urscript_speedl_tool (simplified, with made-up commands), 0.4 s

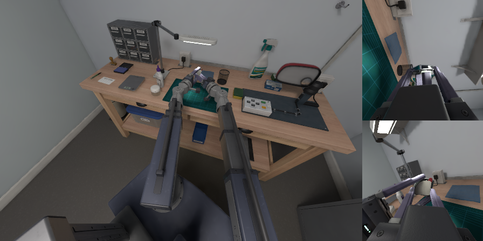R 113 457 752, -44 0 90, 82 40 40, 41. L 112 455 768, 54 -1 84, -2 -100 0, 57. Camera 632, 0 78 63, 100 0 0

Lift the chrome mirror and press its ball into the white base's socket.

right: speedl(in_tool([0.001, 0.000, 0.008, 0.00, 0.00, 0.00]), a=5)
right: rq_move(156)
left: speedl(in_tool([0.000, 0.000, 0.000, 0.00, 0.00, 0.00]), a=5)
left: rq_move(104)
